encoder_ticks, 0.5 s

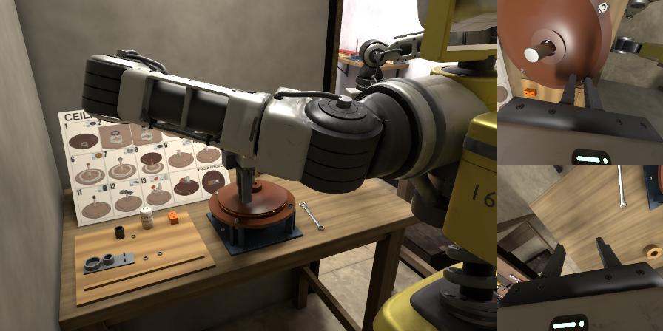R joints 114 49 -116 110 -78 78 -102, 419 -209 198, 0 0 -100, 38 93 0, 58. L joints 103 44 -114 116 -88 72 -26, 389 164 130, 0 0 -100, -99 10 0, 16. Torso joints 429. Base. Camera -254 493 542, 80 -42 -42, -47 -88 -1
3345,2602,732,3297,1166,2937,893,58,3215,2547,752,3363,1044,2872,1749,16,429,0,0,2048

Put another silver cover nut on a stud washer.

3347,2603,733,3296,1168,2939,892,58,3197,2643,720,3326,1021,2852,2144,16,428,0,0,2048
